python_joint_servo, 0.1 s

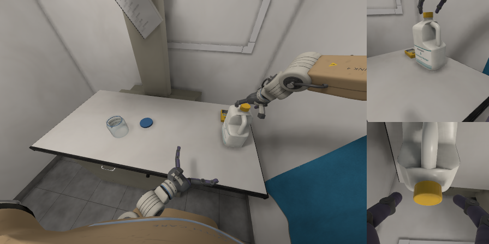R joints 108 16 -124 70 -46 -3 54, 630 -206 1078, 57 5 -82, -8 100 0, 76, tips 0 -47 146, 0 46 147. L joints -12 15 -56 112 24 -9 87, 339 2 979, 83 -54 -15, -55 -84 0, 126, tips 0 101 127, 0 -103 128. Torso joints 603. Camera 95 15 1473, 67 13 -73, 19 -98 0
right.servo_j([1.878, 0.278, -2.159, 1.223, -0.804, -0.047, 0.942])
right.gripper.move(0.076)
right.move_thumb(0.000, -0.047, 0.146)
right.move_index(0.000, 0.046, 0.147)
left.servo_j([-0.218, 0.267, -0.973, 1.954, 0.427, -0.163, 1.517])
left.gripper.move(0.126)
left.move_thumb(0.000, 0.101, 0.127)
left.move_index(0.000, -0.103, 0.128)
torso.move(0.603)

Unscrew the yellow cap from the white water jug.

right.servo_j([1.842, 0.258, -2.166, 1.169, -0.778, -0.045, 0.920])
right.move_index(0.000, 0.045, 0.146)
left.servo_j([-0.219, 0.268, -0.974, 1.955, 0.427, -0.162, 1.517])
left.move_index(0.000, -0.102, 0.128)
